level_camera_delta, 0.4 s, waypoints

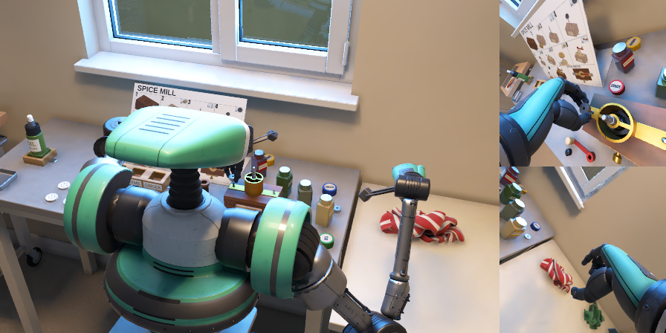R 398 813 1060, 32 89 32, 0 -34 94, 36, tips 15 12 124, 15 82 126, 7 44 74, -10 40 66, -21 39 60. L -51 942 1324, 0 100 0, 47 0 -88, 17, tips 15 -30 124, 23 -62 125, 6 -63 125, -10 -43 56, -22 -42 51. Base. Camera 1064, 0 57 83, 100 0 0

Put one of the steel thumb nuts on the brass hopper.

R499500499500500500501t500499500m500500500l500500500 L502500500500500500485t501484495i499508497m500509496r500501500l501501501 B500500500
